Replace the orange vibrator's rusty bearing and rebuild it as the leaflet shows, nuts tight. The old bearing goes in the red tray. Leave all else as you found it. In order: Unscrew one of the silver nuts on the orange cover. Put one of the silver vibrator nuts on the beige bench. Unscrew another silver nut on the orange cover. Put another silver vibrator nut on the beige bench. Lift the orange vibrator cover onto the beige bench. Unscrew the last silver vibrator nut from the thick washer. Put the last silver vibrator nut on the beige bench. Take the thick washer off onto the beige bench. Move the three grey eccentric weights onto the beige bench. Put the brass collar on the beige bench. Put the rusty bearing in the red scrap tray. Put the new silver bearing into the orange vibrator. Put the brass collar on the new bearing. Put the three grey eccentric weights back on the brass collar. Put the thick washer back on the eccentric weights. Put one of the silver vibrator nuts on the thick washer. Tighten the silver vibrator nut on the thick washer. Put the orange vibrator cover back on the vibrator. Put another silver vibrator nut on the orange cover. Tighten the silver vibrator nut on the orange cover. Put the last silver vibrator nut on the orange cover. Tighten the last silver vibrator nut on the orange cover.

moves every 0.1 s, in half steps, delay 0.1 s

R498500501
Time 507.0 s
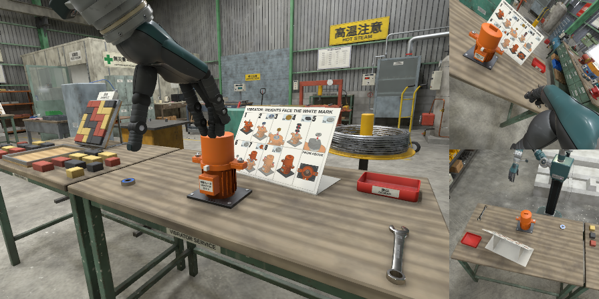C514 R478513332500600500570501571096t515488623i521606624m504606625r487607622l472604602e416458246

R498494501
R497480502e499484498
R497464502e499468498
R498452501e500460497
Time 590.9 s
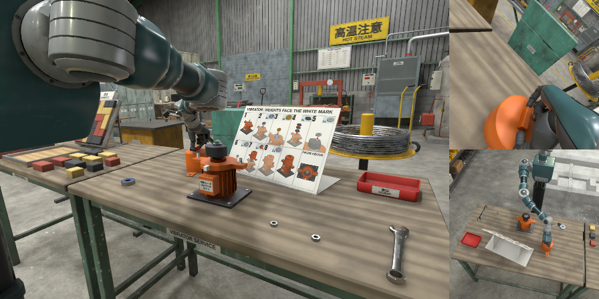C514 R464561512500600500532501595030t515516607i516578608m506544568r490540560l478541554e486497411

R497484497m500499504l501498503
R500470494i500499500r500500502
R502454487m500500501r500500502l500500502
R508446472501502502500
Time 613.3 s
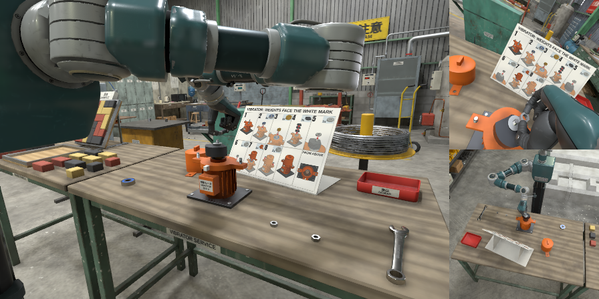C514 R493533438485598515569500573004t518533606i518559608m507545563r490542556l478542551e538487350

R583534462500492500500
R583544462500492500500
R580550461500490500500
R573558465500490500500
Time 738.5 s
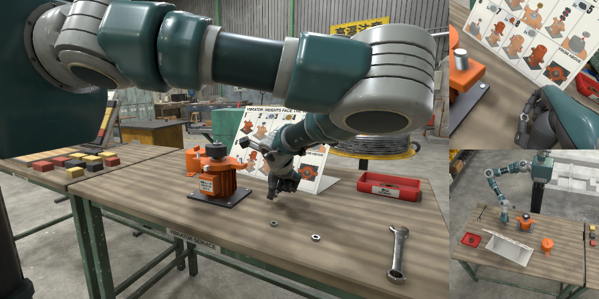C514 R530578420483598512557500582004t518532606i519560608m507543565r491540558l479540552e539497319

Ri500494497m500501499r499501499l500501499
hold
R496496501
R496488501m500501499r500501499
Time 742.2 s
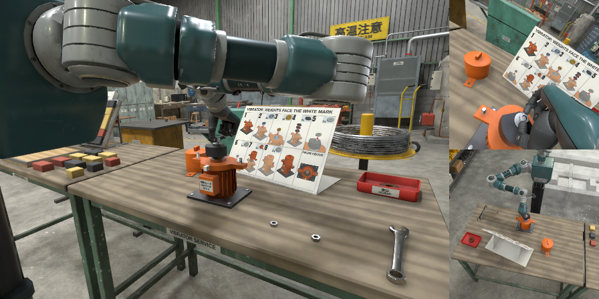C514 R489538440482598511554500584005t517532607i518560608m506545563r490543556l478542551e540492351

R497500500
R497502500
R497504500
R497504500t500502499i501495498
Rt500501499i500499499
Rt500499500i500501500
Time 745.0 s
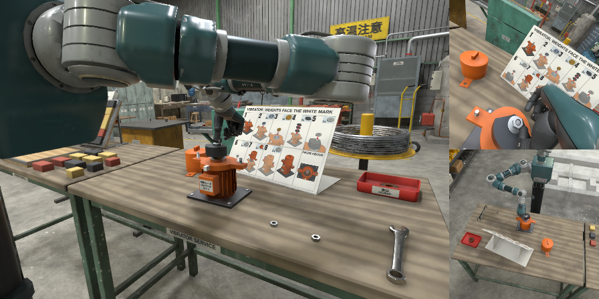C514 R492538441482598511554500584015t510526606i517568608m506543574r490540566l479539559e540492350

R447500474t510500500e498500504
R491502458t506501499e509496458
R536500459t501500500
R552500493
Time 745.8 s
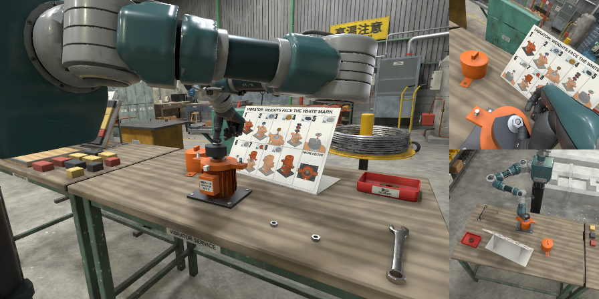C514 R492538441482598511553501584017t511524606i517568608m506543574r490540566l479539559e540492350

R453500472t507503499
R497500453
R538498458
R550500495
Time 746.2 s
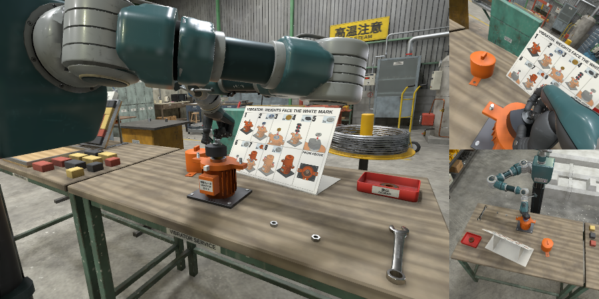C514 R486538438482598512553499585017t517526606i518571609m506543574r490540566l479539559e540493352

R539502528
R496498548
R457498542
R443498504e493500535
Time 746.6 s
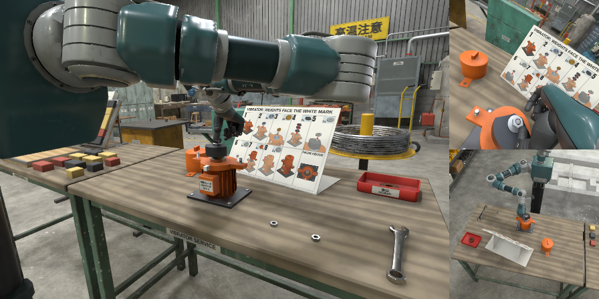C514 R492538441483598511554500584017t511524606i517568608m506543574r490540566l479539559e540492350

R451500473
R497500453
R538498458
R551500496
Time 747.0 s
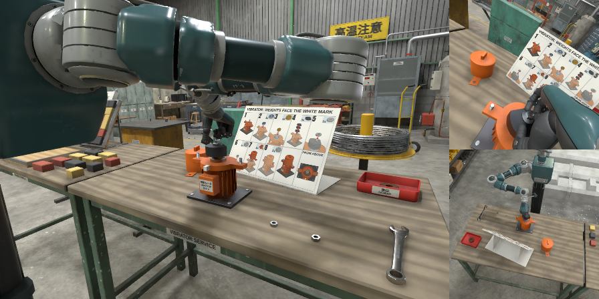C514 R486538438482598512552499585017t517526606i518571609m506543574r490540566l479539559e540492352

R540502529i500495498
R496498548
R455498540
R443498504
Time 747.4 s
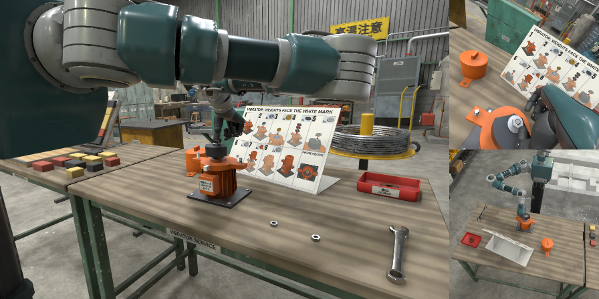C514 R492539442483598511554500584017t511524606i517568608m506543574r490540566l479539559e540492350

R451500473i500501500
R497502453
R538500458
R550498495
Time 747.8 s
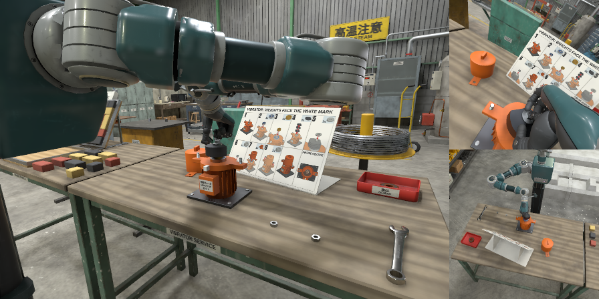C514 R486538438482598512553499585016t517526606i518572609m506543574r490540566l479539559e540493352

R539500528i500495498
R496500548
R457500542i500499500
R443498504
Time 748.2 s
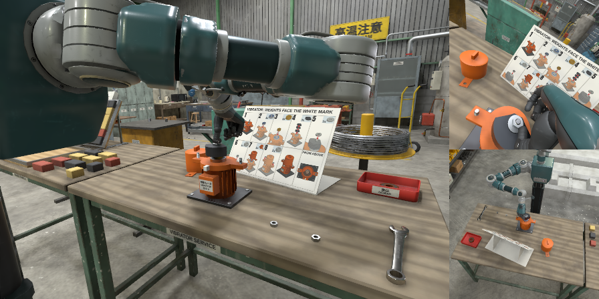C514 R492539441483598511554500584016t511524606i517568607m506543574r490540566l479539559e540492350

R451500473e500500500
R495502454
R536498459
R550500495
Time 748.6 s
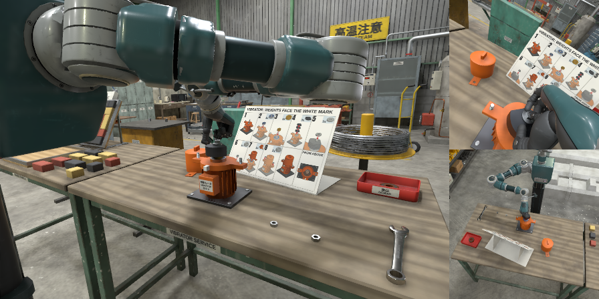C514 R486538438482598512552499585016t517526606i518571609m506543574r490540566l479539559e540492352

R541502528
R497498547
R455498540
R441498505
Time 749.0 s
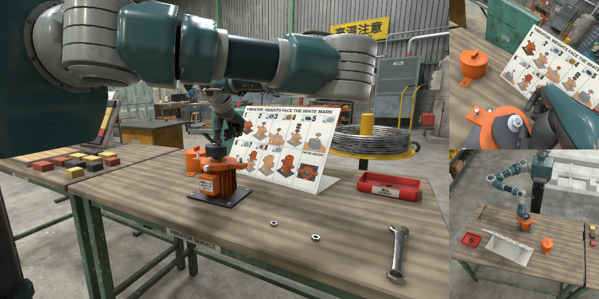C514 R492539441483598511554500584015t511526606i517568608m506543574r490540566l479539559e540492350

R447500474t507500501
R494502458t504501500
R538500458t501500500
R552498493
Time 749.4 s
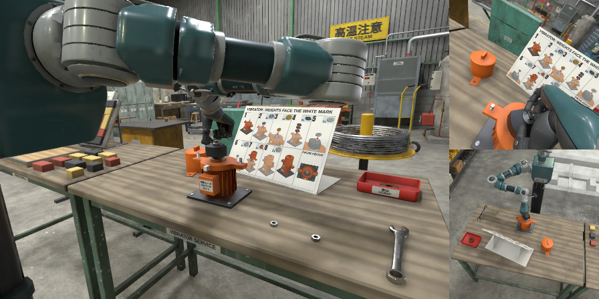C514 R486539438482598512552499585016t517526607i518570609m506543574r490540566l479539559e540493352

R540500526
R497500547
R457500542e489502559
R443498504
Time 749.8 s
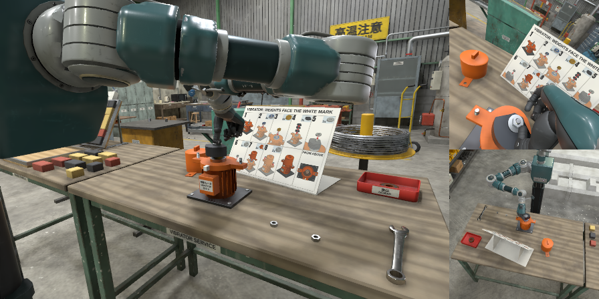C514 R492539441483598511554500584016t511525606i517568608m506543574r490540566l479539559e540492350

R450500474
R497500456t503501499
R537498456t501500500
R543498483
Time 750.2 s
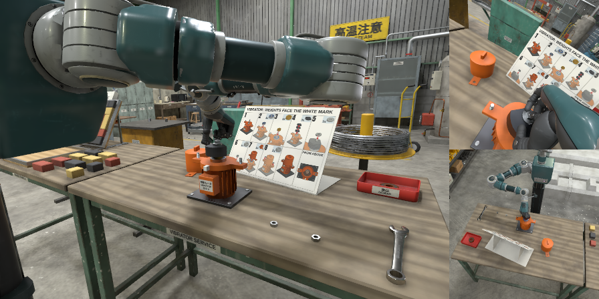C514 R486539438482598512553499585016t518526606i518571609m506543574r490540566l479539559e540493352

R527502504t499500500
R497500521
R477500525
R479498515
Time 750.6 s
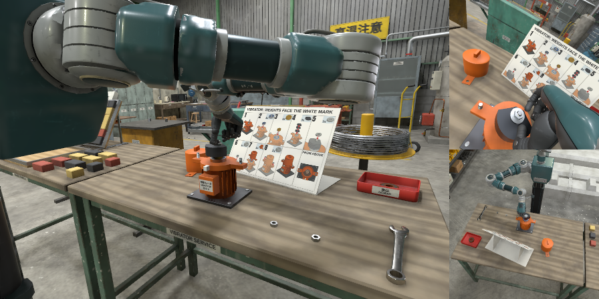C514 R491539438482598511553500585015t517526606i517568608m506543574r490540566l479539559e541492348

hold
R497498497
hold
R497500500
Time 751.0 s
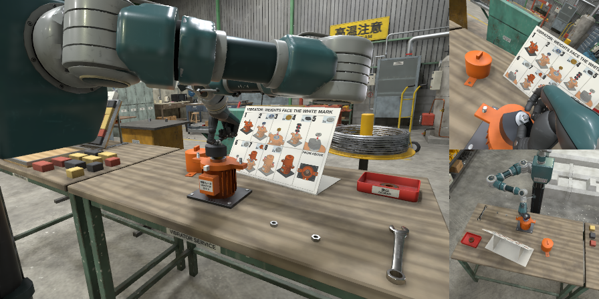C514 R489539440483598511553500585015t517526606i517568608m506543574r490540566l479539559e540492351

R502500496
R509500492
R514498488
R515498490
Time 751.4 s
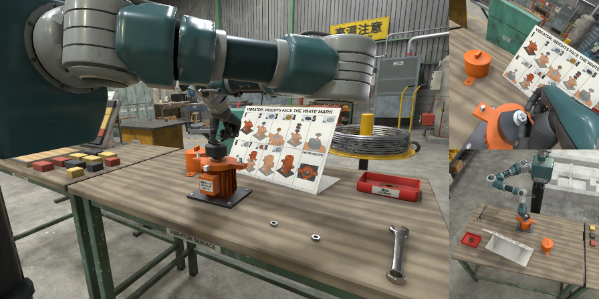C514 R491539439483598511553500585015t517526606i517568608m506543574r490540566l479539559e540492349

R514500504
R510500521
R483500533
R455498530
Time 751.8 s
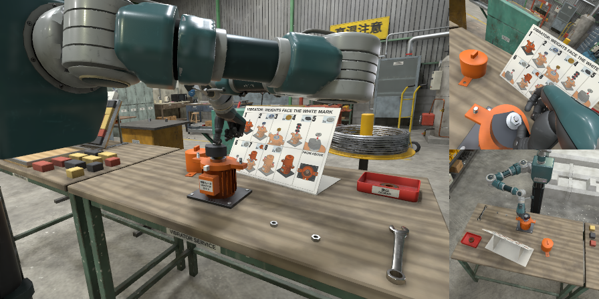C514 R494539441483598511553500585015t516525606i517568608m506543574r490540566l479539559e541492348

R443498501
R456500472t507503499
R497502453t503502500
R538498458t500501500
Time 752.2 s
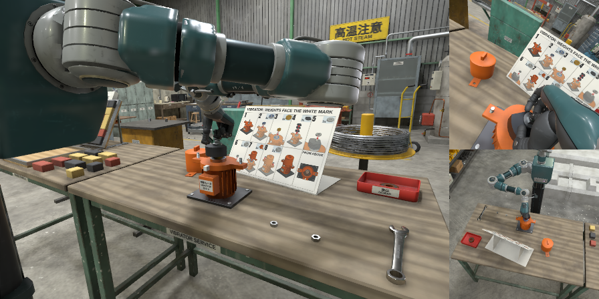C514 R485539439483598511553500585015t518525606i517568608m506543574r490540566l479539559e539493354

R553500495t499500500e508484460
R540500526
R496498548
R455500543
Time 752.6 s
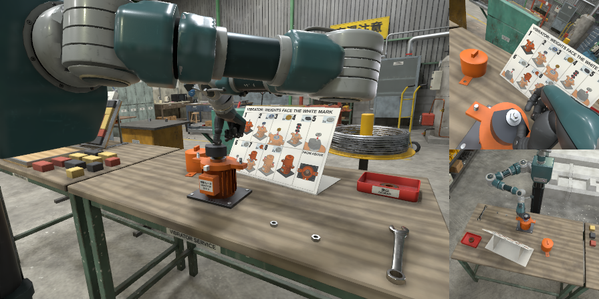C514 R494539440482598511554500584015t517526606i517568608m506543574r490540566l479539559e541491347

R443498504
R454500473
R498502454t503501499
R538498458t501500500
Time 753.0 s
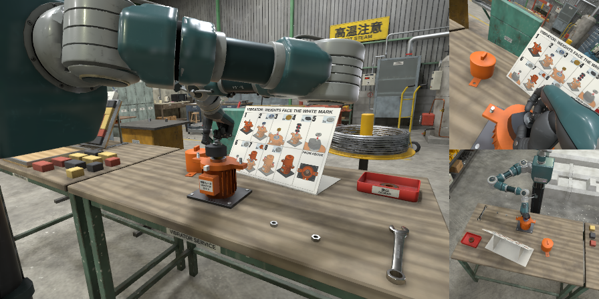C514 R485539439483598511553500585015t517525606i517568608m506543574r490540566l479539559e539493354

R552498493
R540500526t499500500
R496500548
R457500542
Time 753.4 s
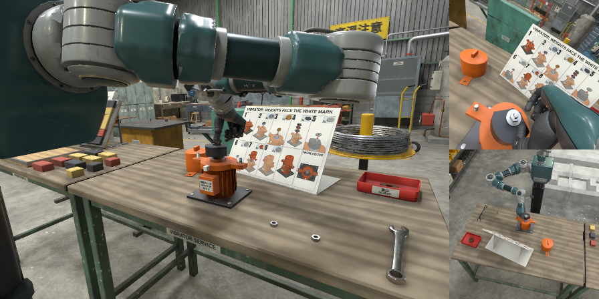C514 R494539440482598512553500584015t517525606i517568608m506543574r490540566l479539559e541492347

R444498502
R456500472t507504499
R497502453
R536498459t501501500
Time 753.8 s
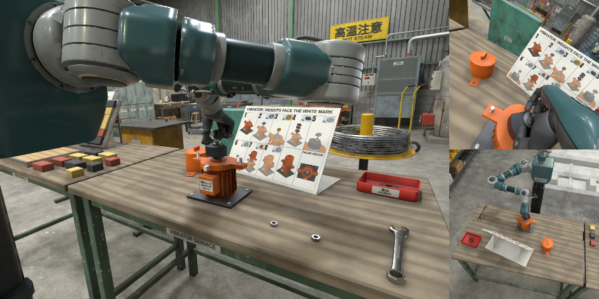C514 R485539439483598511553500585015t517526606i517568608m506543574r490540566l479539559e539493354

R553500495i499499499
R556502524t499499500e504488492
R509498539i499498499
R461498541
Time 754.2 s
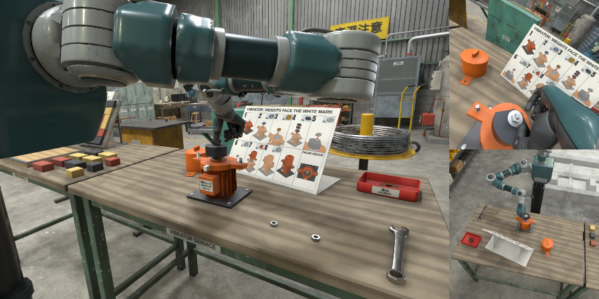C514 R494539440482598511553500585015t517526606i517568608m506543574r490540566l479539559e541492347

R446498517
R455498496
R478500487t513500502
R509500482t506500501
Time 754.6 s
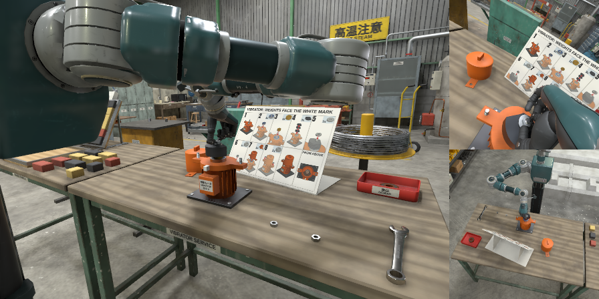C514 R487539442482598511553500585015t515525606i517568607m506543574r490540566l479539559e540492354

R517498483t501500500
R509498490
R499500498
Rt499500500
